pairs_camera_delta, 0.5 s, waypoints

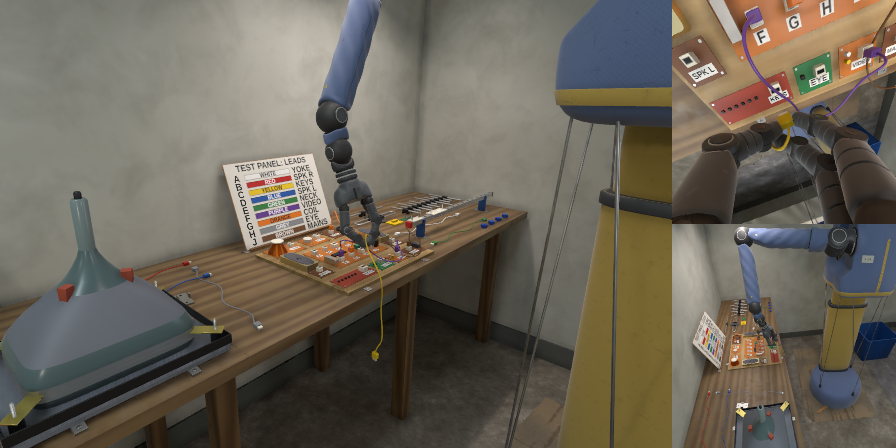R 87 46 1204, 30 95 8, 90 -31 32, 0, tips 0 -13 175, 15 19 179, -15 -3 173. Base. Camera 1232, 0 -96 -29

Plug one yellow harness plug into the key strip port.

position x=-8 y=+7 z=+12 rotation rx=+0.7 ry=-0.4 rz=+0.0 thumb thumb_x=+0 thumb_y=+24 thumb_z=-13 index index_x=+0 index_y=-25 index_z=-11 middle middle_x=+0 middle_y=-8 middle_z=-4 | base forward=+0 left=+0 turn_left=+0.0
